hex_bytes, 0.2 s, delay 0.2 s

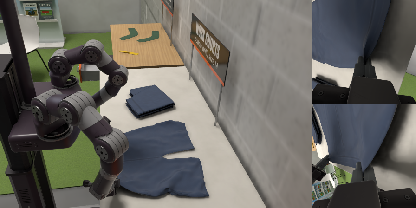R -167 1018 921, 12 64 76, 13 75 -65, 7. L -217 1019 1245, 61 79 2, -79 61 -3, 5. Base. Camera 1857, 1 54 84, 100 -2 0

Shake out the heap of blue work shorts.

8008008008047FB805D1F800800800800800800CAD800800800
